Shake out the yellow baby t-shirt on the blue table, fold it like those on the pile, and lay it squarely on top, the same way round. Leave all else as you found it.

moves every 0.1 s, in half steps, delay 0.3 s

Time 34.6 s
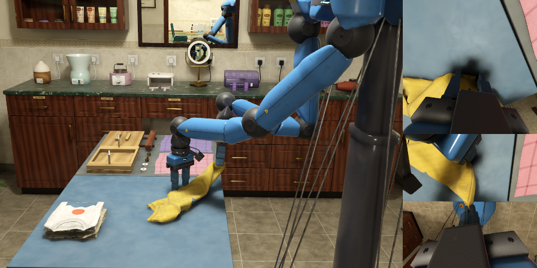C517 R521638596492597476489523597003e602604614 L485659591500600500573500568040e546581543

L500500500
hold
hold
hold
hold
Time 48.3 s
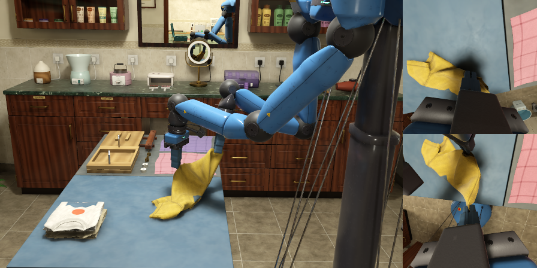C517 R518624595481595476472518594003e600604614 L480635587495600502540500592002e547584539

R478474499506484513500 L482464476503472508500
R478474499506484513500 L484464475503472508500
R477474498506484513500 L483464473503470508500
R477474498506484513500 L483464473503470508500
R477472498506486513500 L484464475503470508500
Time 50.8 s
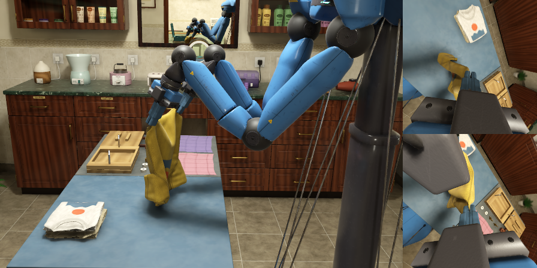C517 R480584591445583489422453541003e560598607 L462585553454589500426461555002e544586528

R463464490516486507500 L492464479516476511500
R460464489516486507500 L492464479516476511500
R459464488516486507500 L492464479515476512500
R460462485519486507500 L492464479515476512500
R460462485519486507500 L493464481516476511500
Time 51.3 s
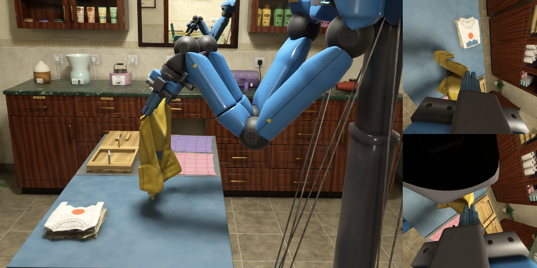C517 R470575589441580493421443522003e548592603 L460576547445584500420448530002e542585527

R460464485516486507500 L493464481515478509500
R466470488513488506500 L495470484513482509500
R476478492509492504500 L496478490509486506500
R488488496 L500488496505492504500
R497496499501500502500
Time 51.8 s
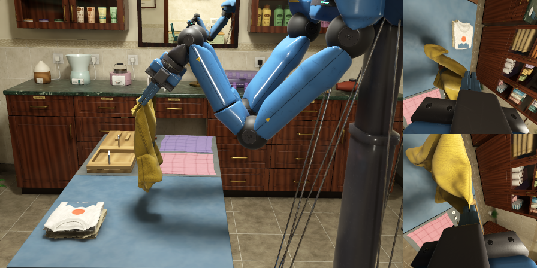C517 R458565585437577498423437502003e538585598 L458566542437578499422437504002e540584526

L500500500
L500500500
hold
hold
hold
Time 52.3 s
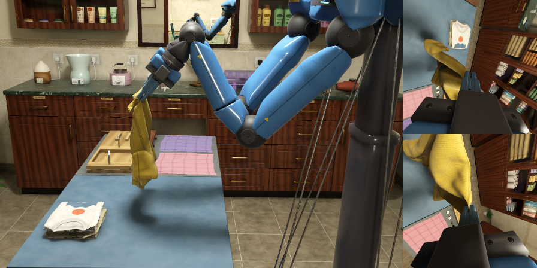C517 R456563584436576499424436499003e537584597 L457564541435576498424435498002e540583526

hold
hold
hold
hold
hold
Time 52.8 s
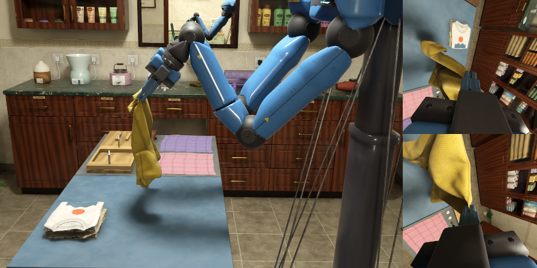C517 R456563584436577499424436499003e537584597 L457564541435576498424435498002e540583526

hold
hold
hold
hold
hold
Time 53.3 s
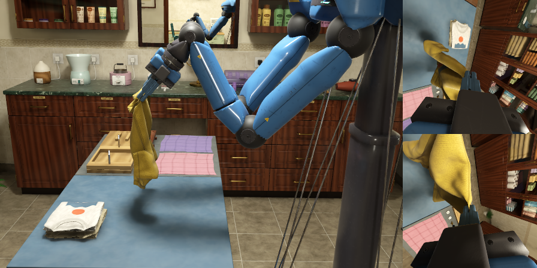C517 R456563584436577499423436499003e537584597 L457564541435576498424435498002e540583526

hold
hold
hold
hold
hold
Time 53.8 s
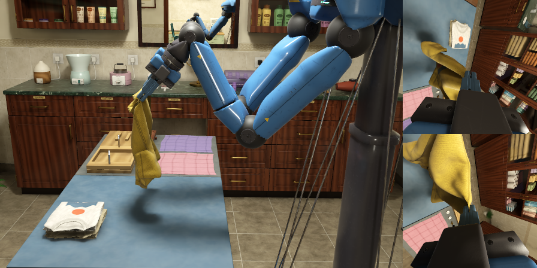C517 R456563584436577499423436499003e537584597 L457564541435576498424435498002e540583526

hold
hold
hold
hold
hold
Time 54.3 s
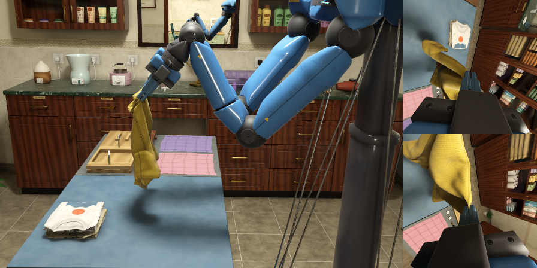C517 R456563584436577499423436499003e537584597 L457564541435576498424435498002e540583526

hold
R502498503500498500500 L501498497
R501498506 L501498494
R502500511 L501498490
R501500513 L501498487
R501498513 L500496486
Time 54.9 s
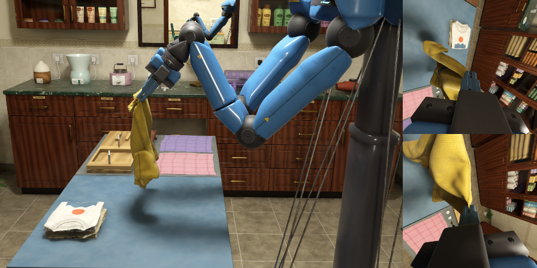C517 R456563585436577498423436498003e537584598 L457564540435576498424435498002e540583525

R501498513 L500496488
R502500511 L501496490
R500500507 L502498492499502498500
hold
hold
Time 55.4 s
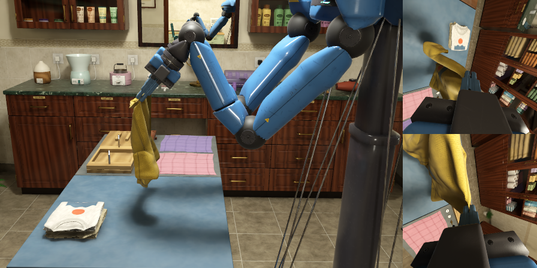C517 R456563588436577498423436498003e537585600 L457563537435576498424435498002e539583524

hold
hold
hold
hold
hold
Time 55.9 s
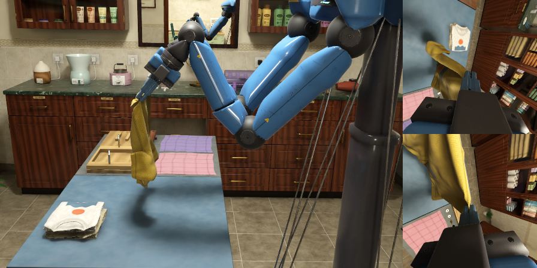C517 R456563589436577498423436498003e537585600 L457563537436577498423436499002e539583523

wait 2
R502500503 L499498498
R500500507 L499498494503498501500
R498498508 L499498491
R498498508 L499500491
R498498508 L499500491
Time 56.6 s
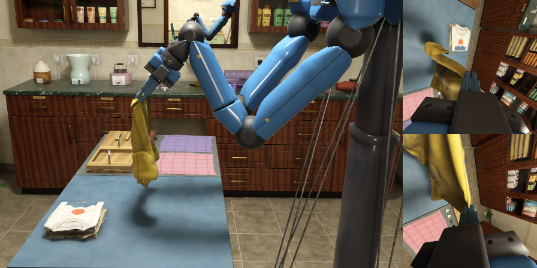C517 R456563589436577498423436498003e537585600 L457563536436577498423436499002e539583523

R500500507 L500500493
R500500504
L500498500
L500498500
hold
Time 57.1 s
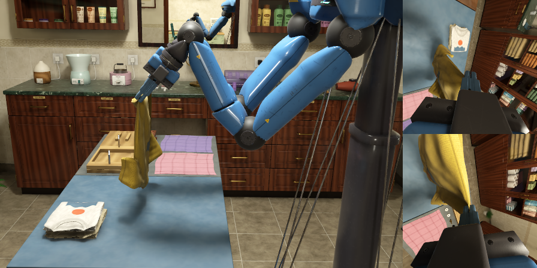C517 R456563591436577498423436498003e537585601 L457563534436577499423436498002e539583522

hold
hold
hold
hold
hold
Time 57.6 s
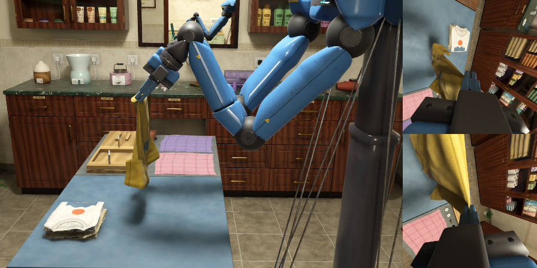C517 R456563591436577498423436498003e537585601 L457563534436577499423436498002e539583522

hold
hold
hold
hold
hold
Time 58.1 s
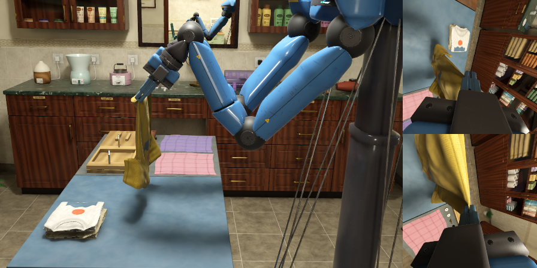C517 R456563591436577498423436498003e537585601 L457563534436577499423436498002e539583522

hold
hold
hold
hold
hold
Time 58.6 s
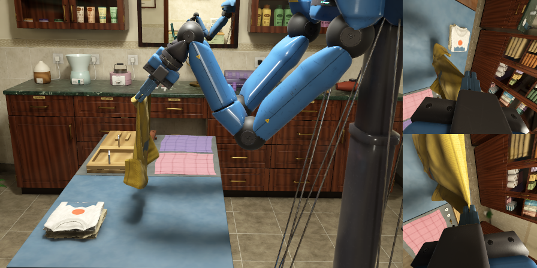C517 R456563591436577498423436498003e537585601 L457563534436577499423436498002e539583522

hold
hold
hold
hold
hold
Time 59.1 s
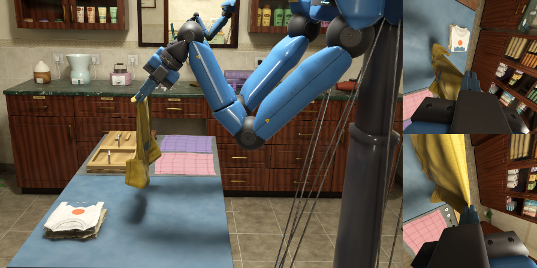C517 R456563591436577498423436498003e537585601 L457563534436577499423436498002e539583522

hold
hold
hold
hold
hold
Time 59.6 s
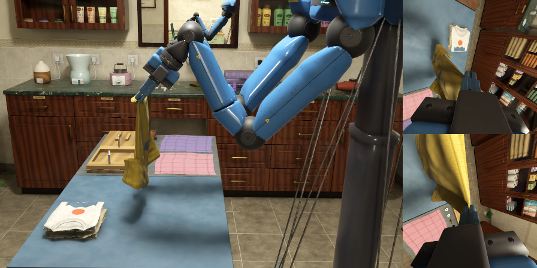C517 R456563591436577498423436498003e537585601 L457563534436577499423436498002e539583522

hold
hold
hold
hold
hold
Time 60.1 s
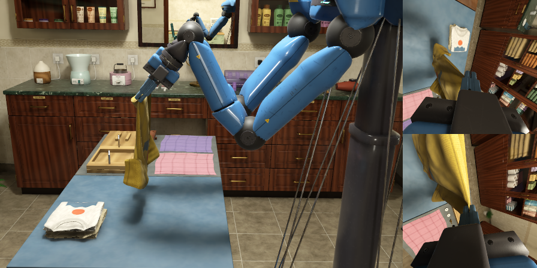C517 R456563591436577498423436498003e537585601 L457563534436577499423436498002e539583522

hold
R488522500 L490524499
R477538500 L477538498
R468502501 L466500498
R467460500 L468460499
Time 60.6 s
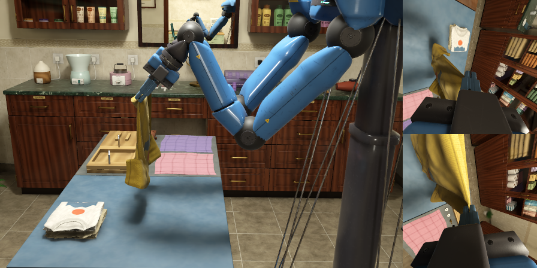C517 R455563591436576498424436498003e537585602 L456563534436577499423436498002e539584522

R497492499 L497494499
R527540502 L526540500
R510508501 L510508501
R483456499 L483456499
R493486500502500499500 L494486499
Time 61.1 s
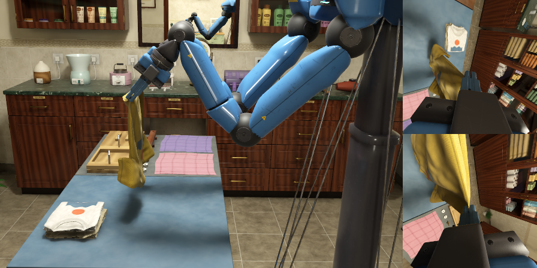C517 R451566591436577498423436498003e538586602 L452567534436577499423436498002e540584521

R517540501 L516540499
R512522500 L510524501
R493478500 L493478500
R487474499 L487474499
R490492499 L490492499
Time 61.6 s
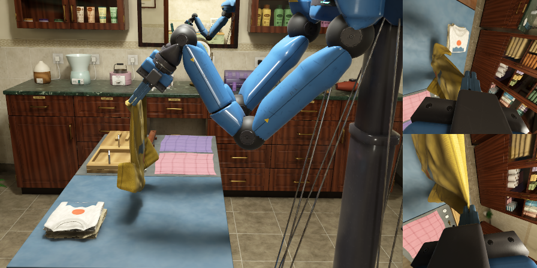C517 R452568591436577499423436498003e538586602 L453569534436577499423436498002e539584521

hold
hold
hold
hold
hold
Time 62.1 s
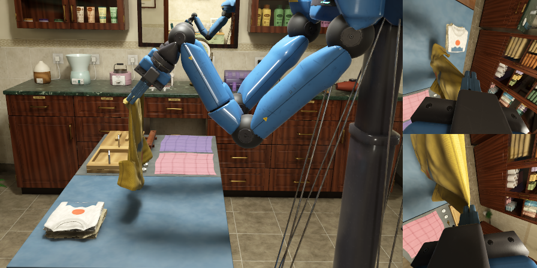C517 R449564591436577499423436498003e535583601 L450565534436577499423436498002e536582521

L500498500
R498500501 L500498500
hold
hold
hold
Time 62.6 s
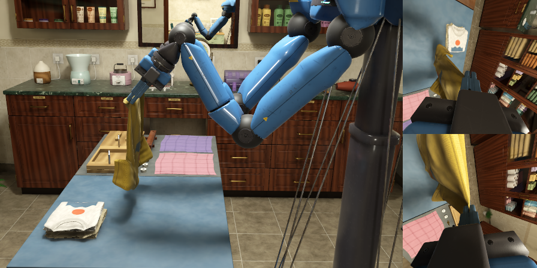C517 R450564591436577499423436498003e535583602 L451564534436577499423436498002e536582521

hold
hold
hold
hold
hold
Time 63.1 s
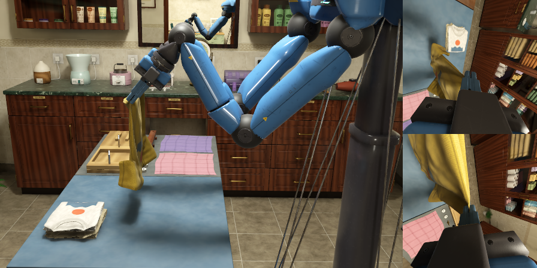C517 R449564591436577499423436498003e535583602 L451564534436577499423436498002e536582521

hold
hold
hold
hold
hold
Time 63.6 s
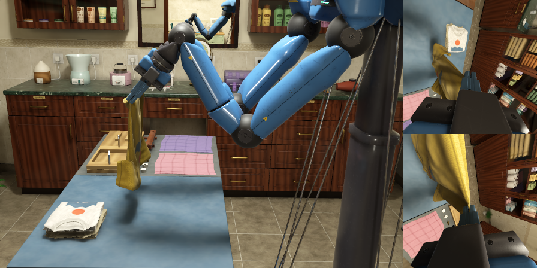C517 R449564591436577499423436498003e535583602 L451564534436577499423436498002e536582521

hold
hold
hold
hold
hold
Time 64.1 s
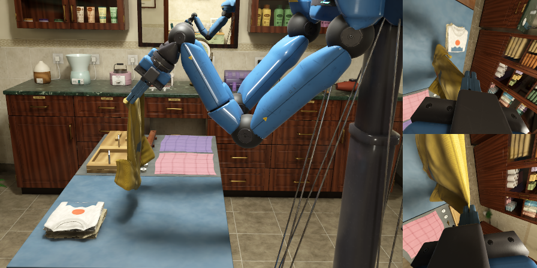C517 R449564591436577499423436498003e535583602 L451564534436577499423436498002e536582521

hold
hold
hold
hold
hold
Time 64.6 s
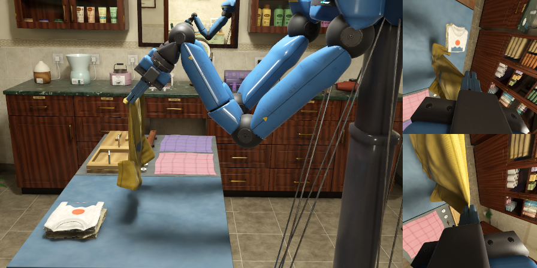C517 R449564591436577499423436498003e535583602 L451564534436577499423436498002e536582521

hold
hold
hold
hold
hold
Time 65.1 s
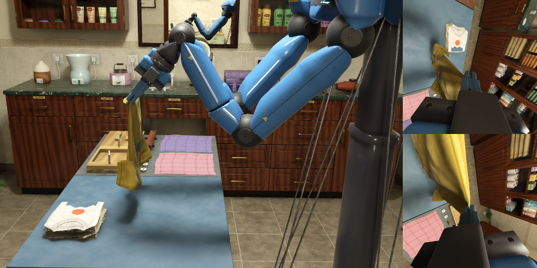C517 R449564591436577499423436498003e535583602 L451564534436577499423436498002e536582521

hold
hold
hold
hold
hold
